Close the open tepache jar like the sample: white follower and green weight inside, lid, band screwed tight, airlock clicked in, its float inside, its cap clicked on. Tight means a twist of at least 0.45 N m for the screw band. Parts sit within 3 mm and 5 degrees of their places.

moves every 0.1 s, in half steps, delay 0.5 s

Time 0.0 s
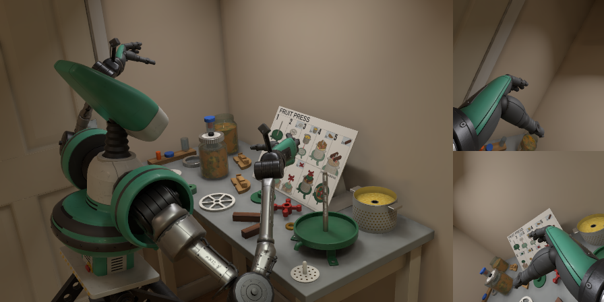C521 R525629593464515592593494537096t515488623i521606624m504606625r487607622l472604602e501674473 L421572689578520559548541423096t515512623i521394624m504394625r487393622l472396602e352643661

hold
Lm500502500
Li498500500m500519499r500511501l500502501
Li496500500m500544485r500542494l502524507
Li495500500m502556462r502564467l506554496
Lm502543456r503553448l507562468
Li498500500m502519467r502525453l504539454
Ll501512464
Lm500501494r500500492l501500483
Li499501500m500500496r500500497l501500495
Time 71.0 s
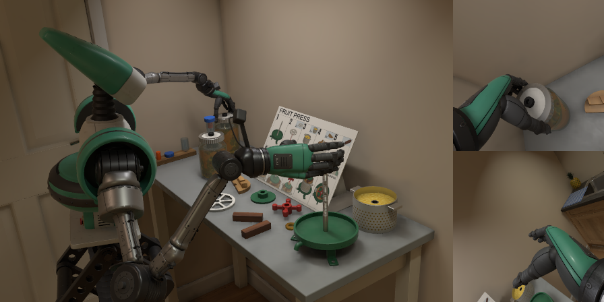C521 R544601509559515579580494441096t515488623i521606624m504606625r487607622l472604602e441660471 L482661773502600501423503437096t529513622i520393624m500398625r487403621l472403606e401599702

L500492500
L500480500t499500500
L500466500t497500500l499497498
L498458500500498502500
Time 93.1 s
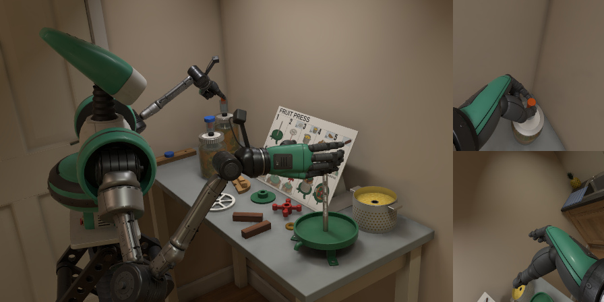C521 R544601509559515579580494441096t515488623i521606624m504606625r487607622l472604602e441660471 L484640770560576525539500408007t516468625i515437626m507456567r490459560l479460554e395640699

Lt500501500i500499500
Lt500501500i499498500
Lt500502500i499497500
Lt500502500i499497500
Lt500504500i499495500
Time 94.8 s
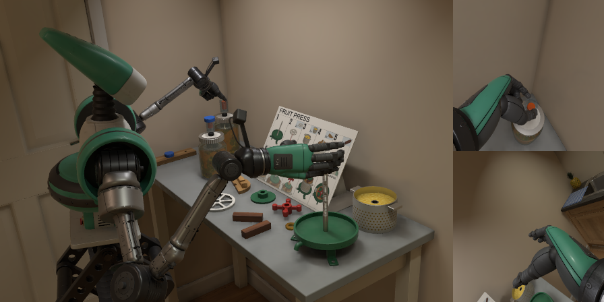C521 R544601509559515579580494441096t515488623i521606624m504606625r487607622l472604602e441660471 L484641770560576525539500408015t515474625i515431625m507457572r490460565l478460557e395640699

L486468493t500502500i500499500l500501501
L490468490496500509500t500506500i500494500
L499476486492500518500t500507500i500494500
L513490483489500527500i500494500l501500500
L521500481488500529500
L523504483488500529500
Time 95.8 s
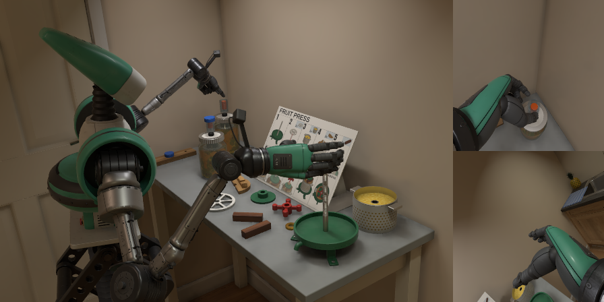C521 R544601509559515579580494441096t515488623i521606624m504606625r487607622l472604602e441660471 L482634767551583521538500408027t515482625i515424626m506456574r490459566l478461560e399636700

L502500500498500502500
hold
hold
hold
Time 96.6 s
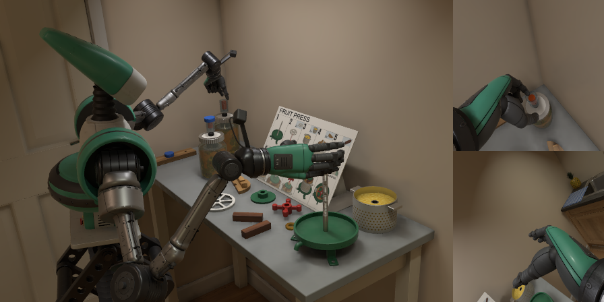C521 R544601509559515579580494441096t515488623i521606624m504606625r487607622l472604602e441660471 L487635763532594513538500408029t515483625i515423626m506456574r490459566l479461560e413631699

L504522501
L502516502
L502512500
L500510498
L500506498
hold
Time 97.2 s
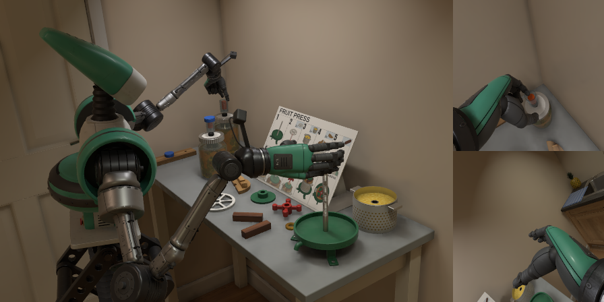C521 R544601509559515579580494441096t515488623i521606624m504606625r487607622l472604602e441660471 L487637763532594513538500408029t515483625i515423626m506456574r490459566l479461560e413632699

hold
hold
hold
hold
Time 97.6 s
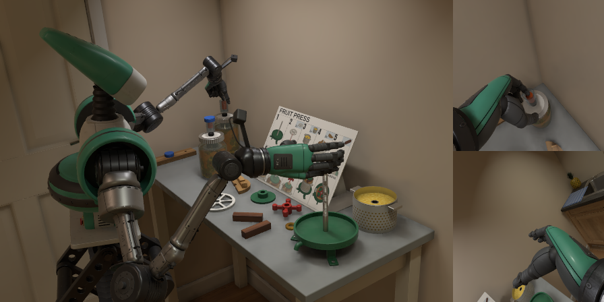C521 R544601509559515579580494441096t515488623i521606624m504606625r487607622l472604602e441660471 L488641763532594513538500408029t515483625i515423626m506456574r490459566l479461560e412634698

hold
hold
hold
hold
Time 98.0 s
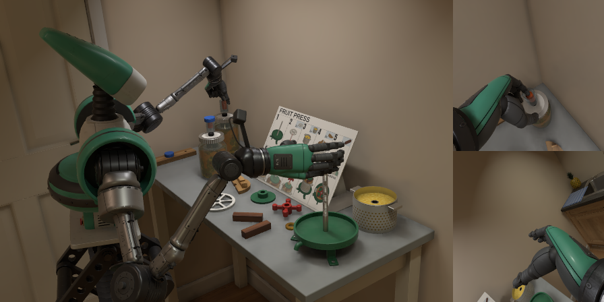C521 R544601509559515579580494441096t515488623i521606624m504606625r487607622l472604602e441660471 L487641763532594514538500408029t515483625i515423626m506456574r490459566l479461560e412634698

hold
Li499500499
hold
hold
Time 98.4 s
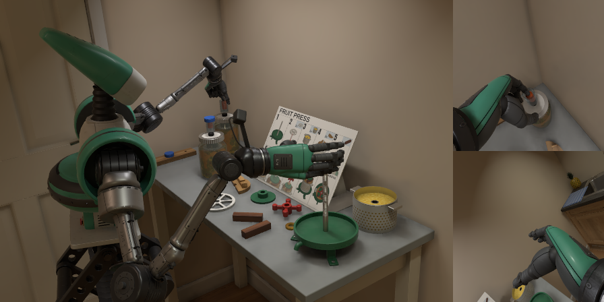C521 R544601509559515579580494441096t515488623i521606624m504606625r487607622l472604602e441660471 L487641763532594514538500408029t515483625i515423626m506456574r490459566l479461560e412634698

Li500499500
hold
hold
Li500499501
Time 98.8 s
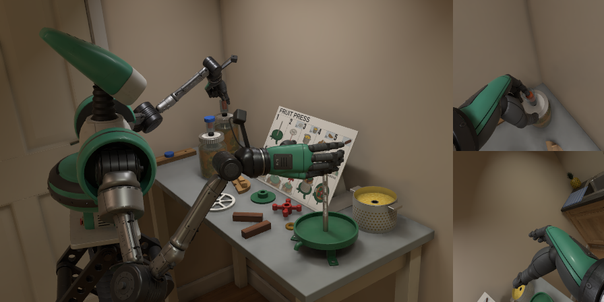C521 R544601509559515579580494441096t515488623i521606624m504606625r487607622l472604602e441660471 L487641763532594514538500408029t515484625i515424625m506456574r490459566l479461560e412634698

L500500502
hold
L499502504
L499502504
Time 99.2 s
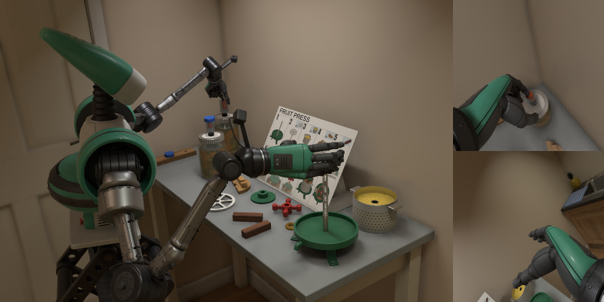C521 R544601509559515579580494441096t515488623i521606624m504606625r487607622l472604602e441660471 L487641763532594513538500408029t515484625i515423625m506456574r490459566l479461560e412634698

L497502507
L499502504
hold
hold
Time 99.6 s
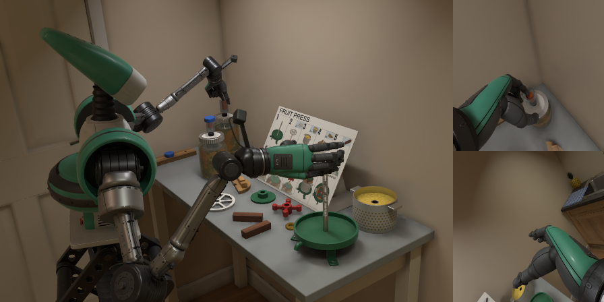C521 R544601509559515579580494441096t515488623i521606624m504606625r487607622l472604602e441660471 L487641763532594514538500408029t515484625i515423626m506456574r490459566l479461560e412634698

hold
hold
hold
hold
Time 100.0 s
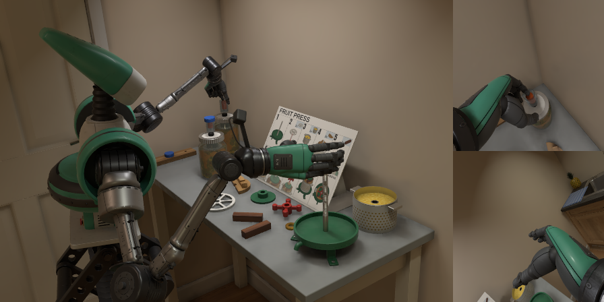C521 R544601509559515579580494441096t515488623i521606624m504606625r487607622l472604602e441660471 L487641764532594514538500408029t515484625i515423626m506456574r490459566l479461560e412633699

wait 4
Li500500499
hold
hold
L500492500i500501500
L500482500i500501501
L498472498e503484503
L489470496t500503500i500497501e493484506
L464476493502496498500t500505500i500495500
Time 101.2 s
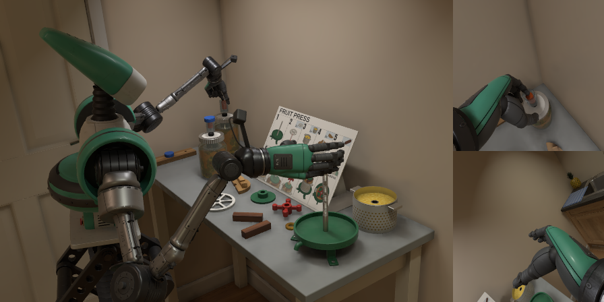C521 R544601509559515579580494441096t515488623i521606624m504606625r487607622l472604602e441660471 L487641764532594514538500408029t515484625i515423625m506456574r490459566l479461560e412633699

L440494488503494495500i500495500
L430530486505492493500
L432562488507492492500
L438576489507492492500e388504503
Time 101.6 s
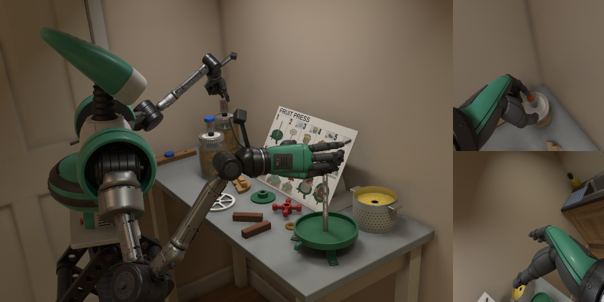C521 R544601509559515579580494441096t515488623i521606624m504606625r487607622l472604602e441660471 L487637763532594513538500408029t515484625i515423626m506456574r490459566l479461560e413632699

L448574488505492493500e403504496
L450576486504492491500e429534482
L446586487504492491500e442570465
L438590489505490493500e445584452
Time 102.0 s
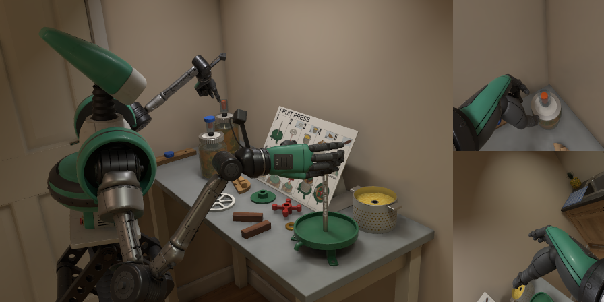C521 R544601509559515579580494441096t515488623i521606624m504606625r487607622l472604602e441660471 L475639761535592518543501410036t515488625i515418626m506456574r490459566l479461560e401634701

L435592491505488493500e446578446
L434590489507488492500e443566443
L432588488506488491500e442556439
L428578487506490491500e439548433
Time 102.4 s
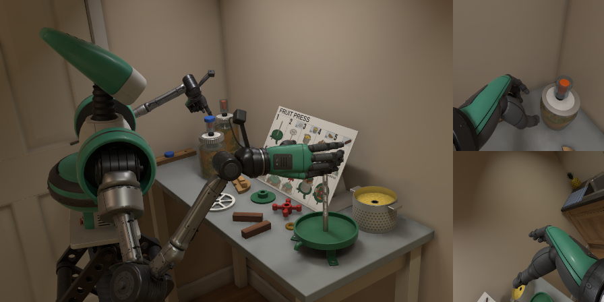C521 R544601509559515579580494441096t515488623i521606624m504606625r487607622l472604602e441660471 L464655759540589524548502413036t515488625i515418626m506456574r490459566l479461560e381637700

L417566485506490491500e436540428
L407548485506488491500e432530422
L398532483506488491500e434520420
L400514482506490491500e436510422
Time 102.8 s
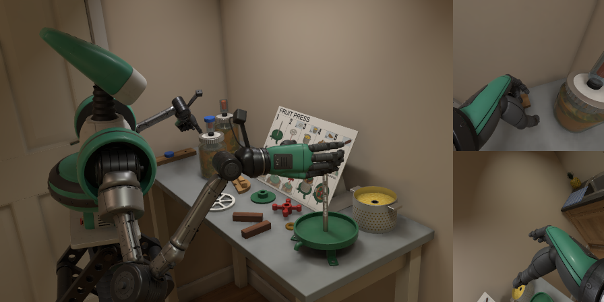C521 R544601509559515579580494441096t515488623i521606624m504606625r487607622l472604602e441660471 L450674758543585530555502417036t515488625i515418626m506456574r490459566l479461560e370653689

L406506483505490493500e443504426
L424502488505492493500e458500437
L443500492503494495500
L466500495502496498500
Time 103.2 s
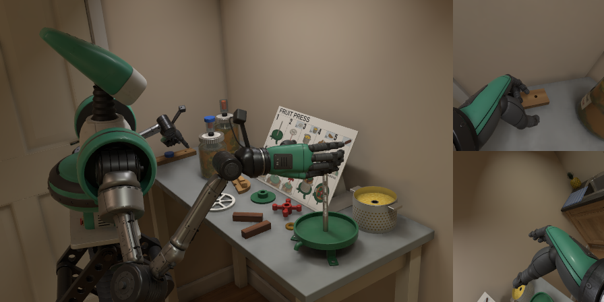C521 R544601509559515579580494441096t515488623i521606624m504606625r487607622l472604602e441660471 L432686755546580538562501422036t515488625i515418626m506456574r490459566l479461560e356662674

L485500497
hold
hold
hold
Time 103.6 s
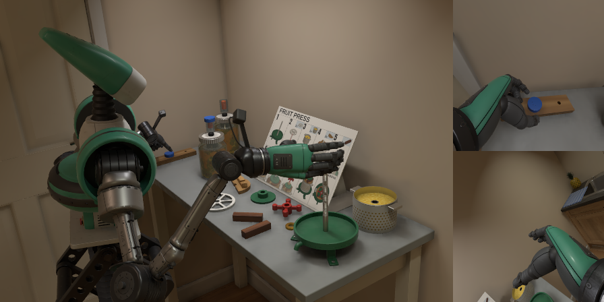C521 R544601509559515579580494441096t515488623i521606624m504606625r487607622l472604602e441660471 L414687752548576543567500426036t515488625i515418626m506456574r490459566l479461560e345663659

hold
L502502502
L510514510
L518524519502500498500
L521532522
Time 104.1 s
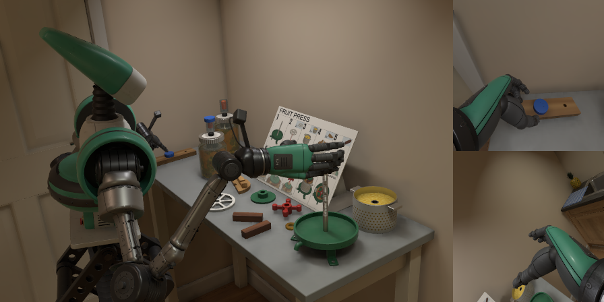C521 R544601509559515579580494441096t515488623i521606624m504606625r487607622l472604602e441660471 L411687751548576544568500427036t515488625i515418626m506456574r490459566l479461560e342663655

L521532522t501496500i500502500
L518528519t501494500i500504500e517504521
L515522515i500505500
L510514508t500495500i500505500
L505506503t500496500i500505500
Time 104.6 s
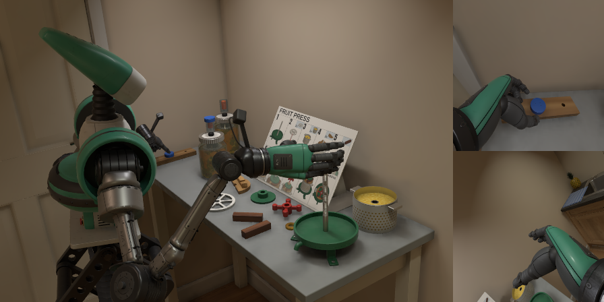C521 R544601509559515579580494441096t515488623i521606624m504606625r487607622l472604602e441660471 L414690754549575545568500427036t515488625i515418626m506456574r490459566l479461560e344664656

Lt500496500i500506500
Lt500495500i500506500
Lt500498499i500503499
Lt500492498i501507498m500500499r500500499l500500499
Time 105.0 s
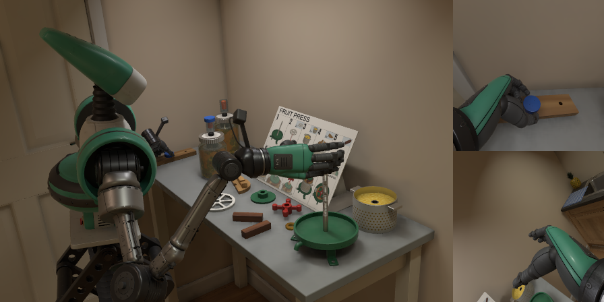C521 R544601509559515579580494441096t515488623i521606624m504606625r487607622l472604602e441660471 L417696757549575545568500426029t515483625i515422626m506456574r490459566l479461560e348666660

L500496500t500487497i501513497m500500497r500500497l500500497
L500478500t501485497i501514497
L502458500m500500497r500500497
L510442500500502500500i501514497m500500497r500500497l501499497e498486521
L525434503500504500500m500500497e505482532
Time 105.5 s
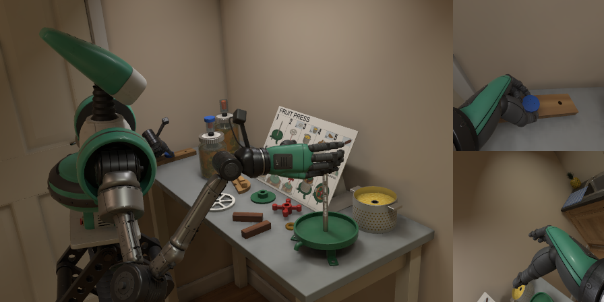C521 R544601509559515579580494441096t515488623i521606624m504606625r487607622l472604602e441660471 L418696758549575545568500426025t515481625i515426626m506456574r490459566l479461560e348666660

L548430506500510500500m500500497r499500497e518482547
L568428510500512500500m501500497r499500497l500500498e531482559
L578426512498514500500t501490499i502510499m501500497l500500498e539478567
L581424514498516502500t500494499i501506499m500500497r500499498l500500498e543470569
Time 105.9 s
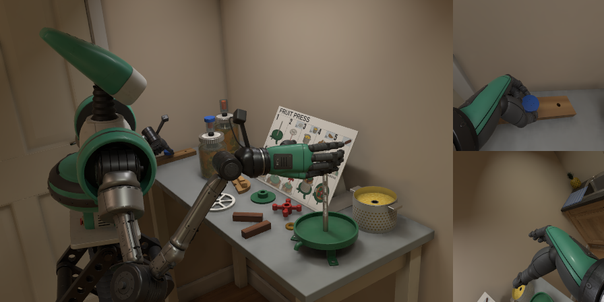C521 R544601509559515579580494441096t515488623i521606624m504606625r487607622l472604602e441660471 L418692758549575545568500426023t515479624i515427625m506456571r491460563l479461557e348665661

L581424514500516500500m500499498l500499499e545466566
L580426512500514500500t500492499i501508499e546460564
L580426512500514500500t500490499i501509499m500499499r500499499l500499499e548452563
L580424512500514500500t500490498i501510498r500499499e547444559
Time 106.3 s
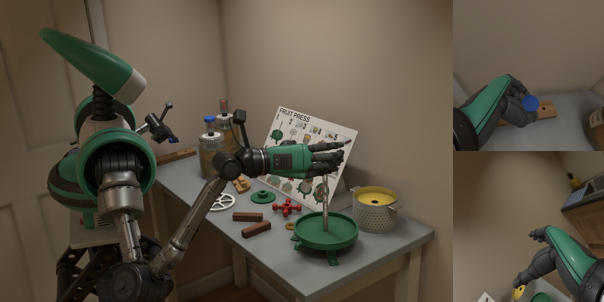C521 R544601509559515579580494441096t515488623i521606624m504606625r487607622l472604602e441660471 L426678759551575542564500423023t515479624i514427625m506456567r490460559l479460554e351662670

L580426512500516500500t501489498i502512498m500500499e547436556
L580426512500516500500t501487497i502513497r500499499
L576430510500514500500t501485497i502514497
L568436510500512500500
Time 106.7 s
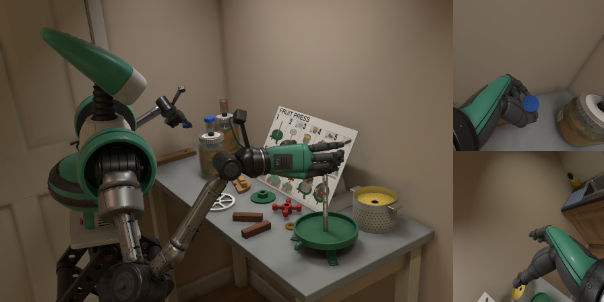C521 R544601509559515579580494441096t515488623i521606624m504606625r487607622l472604602e441660471 L444663761555575536555500417024t515480624i515426625m507455564r490459557l479459552e361655684

L553448509500510500500
L536464507500508500500t501486497
L517482503
L506494501500502498500t501488498i501512498
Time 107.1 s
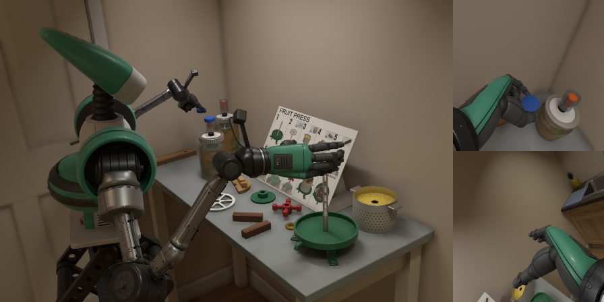C521 R544601509559515579580494441096t515488623i521606624m504606625r487607622l472604602e441660471 L461648764558576530546500411024t515479624i515427625m507455563r490458557l478459551e371641696

Lt501493499i501507499
Lt500494499i500506499
Lm500500501r500500501
Ll500500501
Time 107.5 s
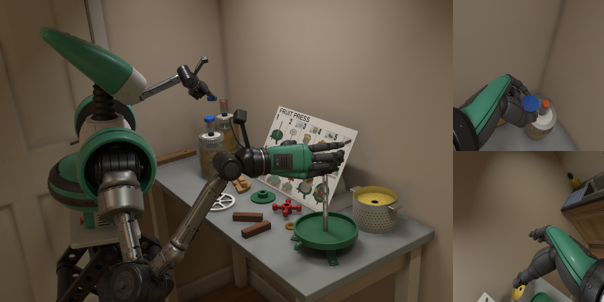C521 R544601509559515579580494441096t515488623i521606624m504606625r487607622l472604602e441660471 L472637766560576526539500408023t515479624i515427625m507455563r490457556l478459551e376624702

Lt501494499m500500502
hold
hold
L512504508e503474503
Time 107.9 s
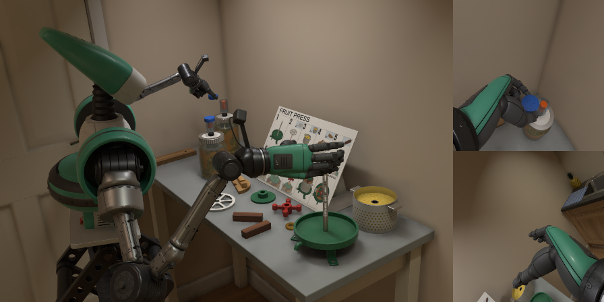C521 R544601509559515579580494441096t515488623i521606624m504606625r487607622l472604602e441660471 L473636766560576525539500408024t515480624i515426625m507455563r490457556l478459551e376623702

L522508516e515482505
L528508525502498498500e538520504
L538510525501498496500t500492499e553550501
L539514518e551548497
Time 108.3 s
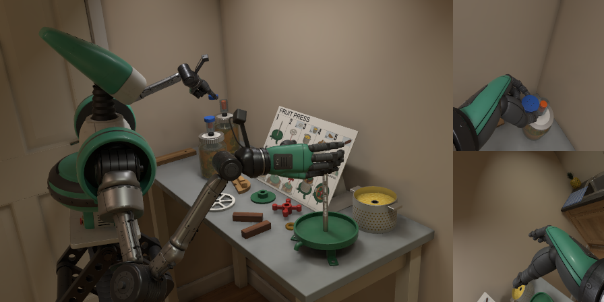C521 R544601509559515579580494441096t515488623i521606624m504606625r487607622l472604602e441660471 L473636766560576525539500408024t515480624i515426625m507455565r490457557l478459552e376623702

L527512513502500498500i501508499m500500499
L514512507t500491499m500500498r499500499l501500499
L505512503
L500512500
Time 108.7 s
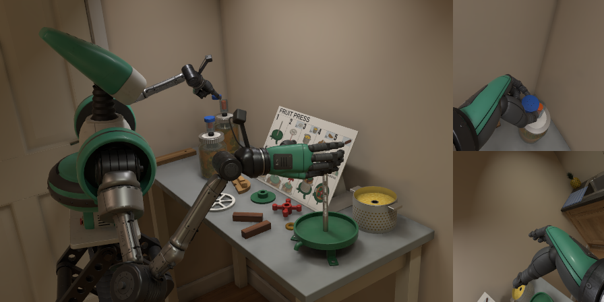C521 R544601509559515579580494441096t515488623i521606624m504606625r487607622l472604602e441660471 L478638769561575525539500408024t516480624i515427625m507455565r490457557l478459552e380623703

L500518500t499493499i501507499
L500518502t498492499i501509499
Lt497491498i501511498
Lt497489498i501512498
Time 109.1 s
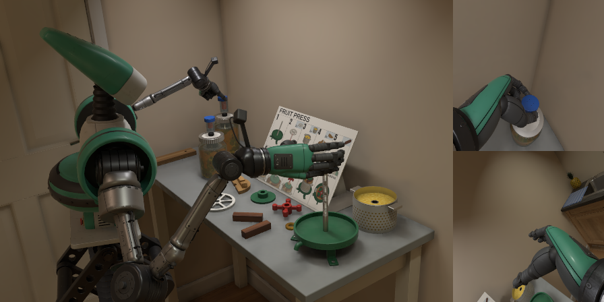C521 R544601509559515579580494441096t515488623i521606624m504606625r487607622l472604602e441660471 L484640771562574526539500408024t515480624i515426625m507455564r490458557l478459552e388630703

Lt497488497i501513497r500499499
Lt498486497i502515497
L500504500t497486497
L500496500
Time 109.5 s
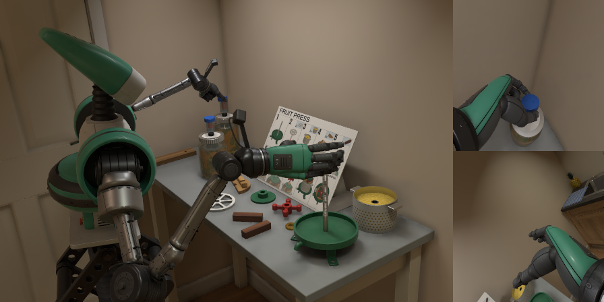C521 R544601509559515579580494441096t515488623i521606624m504606625r487607622l472604602e441660471 L483642771562574526539500408024t517479624i515426625m507455563r490458556l479459551e387630702

L500486500m500500499
L500480500
L493478497t501491499i501510499
L482484492t502495499i500506499m500500501
L471490488r500500501
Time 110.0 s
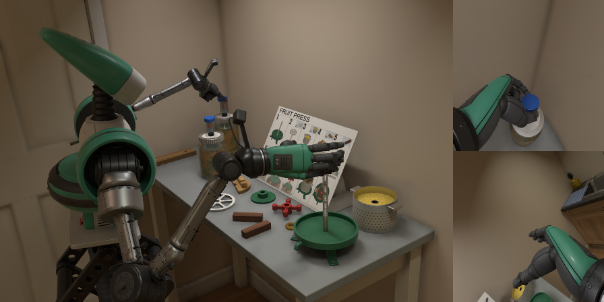C521 R544601509559515579580494441096t515488623i521606624m504606625r487607622l472604602e441660471 L483641771562574526539500408023t517479624i516427625m507455563r490457556l478459551e387630702

L462492484m500500502r500501501l500500501
L466492483502502502500t501493499e434384500
L475494481500502502500t501492499r500500501e451350490
L479496486t501490499i501508499e470378484
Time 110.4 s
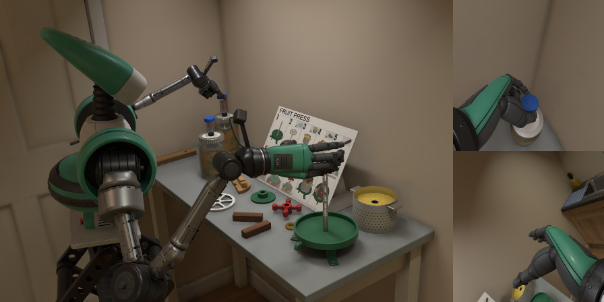C521 R544601509559515579580494441096t515488623i521606624m504606625r487607622l472604602e441660471 L483638771562574526539500408024t513479624i516427625m507455562r490457556l479459551e388629703

L486502493t501489498i501510498m500500499r500499499l500500499e485446489
Lt501488498i501512498
Lt501491499i501509499
Lt501494499i501506499
